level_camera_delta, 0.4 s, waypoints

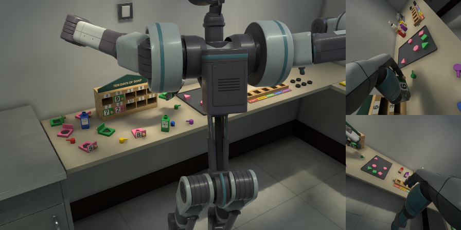R 601 571 1521, 0 100 -1, -40 1 92, 119, tips 21 -14 152, 30 130 154, 6 130 155. L 9 783 1604, -29 94 20, -57 0 -82, 30, tips 21 -24 153, 21 -94 154, 9 -55 79. Camera 897, 1 49 87, 100 -2 0

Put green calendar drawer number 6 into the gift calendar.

R500500500500500500500t500500500i500500500m500500500 L447486476499544499485t502472494i504528494m500501500
